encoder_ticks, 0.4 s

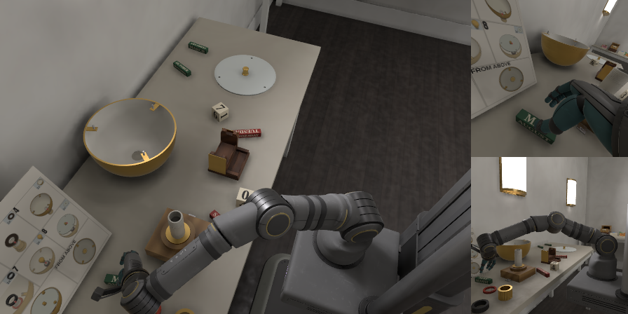R joints -28 60 30 56 -73 80 151, 580 287 850, 46 13 -88, 26 -97 0, 38, tips 13 14 105, 18 64 106, 3 65 106. Torso joints 467. Base. Camera 242 508 1759, 16 -59 -79, -94 -33 5
1733,2736,2388,2689,1213,2958,3771,38,13,14,105,18,64,106,3,65,106,467,0,0,2048

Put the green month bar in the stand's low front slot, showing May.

1706,2790,2369,2645,1207,2967,3822,38,13,14,105,18,65,106,4,65,106,467,0,0,2048
